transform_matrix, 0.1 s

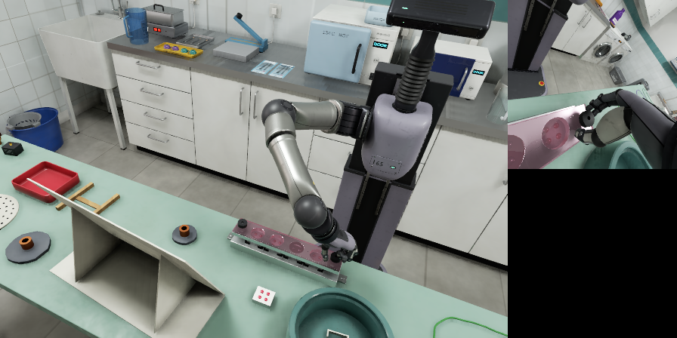R 470 -55 76, 0 -1 -100, -51 86 -1, 32, tips 13 16 104, 20 61 106, 5 61 105, -8 34 56. Base. Camera 1072 -44 765, -74 -30 -61, -42 91 5
matrix: -0.858 -0.514 0.001 0.470 -0.514 0.858 -0.011 -0.055 0.005 -0.011 -1.000 0.076; gripper: 0.032; thumb: 0.013 0.016 0.104; index: 0.020 0.061 0.106; middle: 0.005 0.061 0.105; ring: -0.008 0.034 0.056
base: 0.000 0.000 0.000

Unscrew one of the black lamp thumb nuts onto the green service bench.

matrix: -0.991 0.132 -0.002 0.470 0.132 0.991 -0.002 -0.053 0.002 -0.002 -1.000 0.077; thumb: 0.013 0.017 0.104; index: 0.020 0.062 0.105; ring: -0.009 0.034 0.056
